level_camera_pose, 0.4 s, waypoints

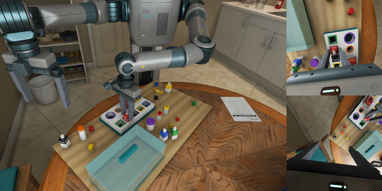R -306 368 436, 0 100 0, 98 0 -19, 128. L -57 555 571, 0 100 0, -76 0 65, 36. Camera 1382, 2 61 79, 100 -3 0
R423592359500600500598500481128 L486639393500600500424500565036

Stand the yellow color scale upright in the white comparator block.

L495627407499600497406500533036
